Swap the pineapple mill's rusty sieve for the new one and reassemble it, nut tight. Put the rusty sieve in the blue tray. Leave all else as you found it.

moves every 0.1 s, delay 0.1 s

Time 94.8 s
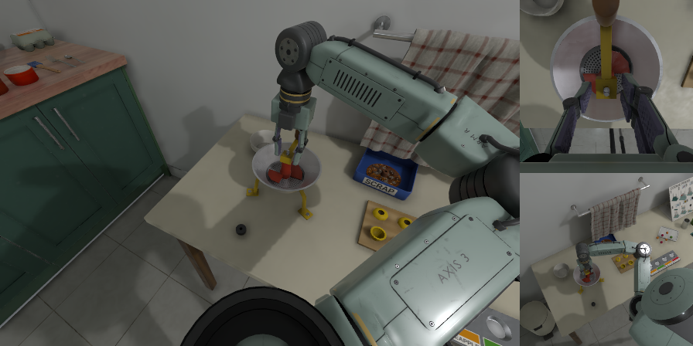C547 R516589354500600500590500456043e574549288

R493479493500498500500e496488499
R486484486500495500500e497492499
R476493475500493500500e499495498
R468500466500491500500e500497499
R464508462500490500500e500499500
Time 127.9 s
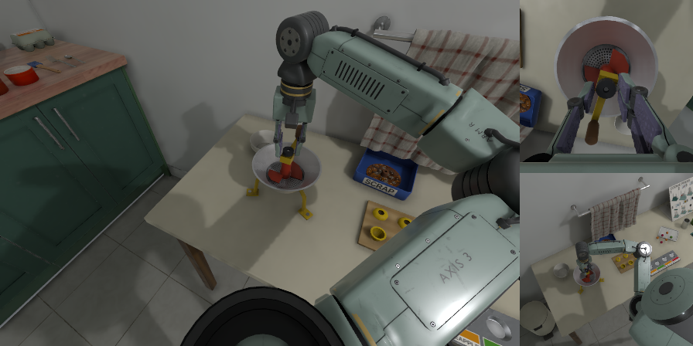C547 R516587354500600500400500507035e574546288

R500500500501443500500e500503501
R500500500500442500500e500498499
R500500500500442500500e500500500
R500500500500442500500e500496498
R500501500500442500500e500501500
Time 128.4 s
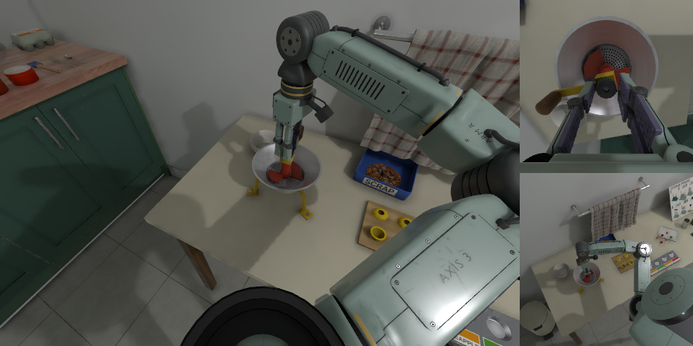C547 R516587354500600500443500418035e574547288

R500500500500442500500e500498499
R500500500500443500500e501502500
R500499500501442500500e501503501
R500500500501441500500e500500500
R500500500500445500481e500502501
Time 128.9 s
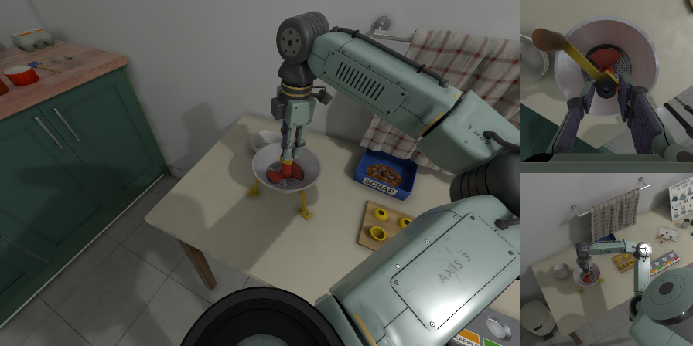C547 R516587354500600500541500409035e574548288

R500501500500465500500
R500501500500486500500
R500501500
R500501500500504500500
R500501500500523500500e499491496
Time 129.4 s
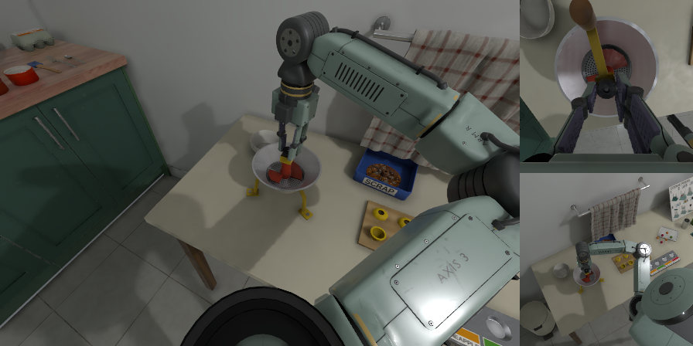C547 R516587354500600500575500434027e574548288

R500501500500543500500
R500501500500554500500e497481492
R500501500500557500500
R500501500500558500500e495478491
R500501500500556500500e498491496
